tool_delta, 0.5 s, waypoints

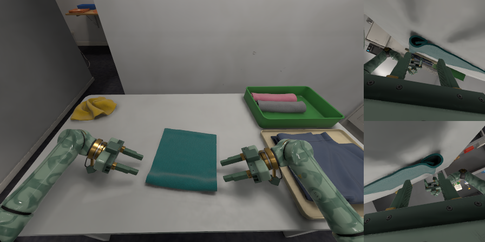R 151 467 227, -88 47 -4, -9 -24 -97, 55. L -159 468 250, 87 47 -12, 2 21 98, 55. Base. Head 0 45. Camera 522, 0 71 71, 100 0 0

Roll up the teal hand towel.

R501500500500500615500 L500500501500500385500 B500499500 E500500
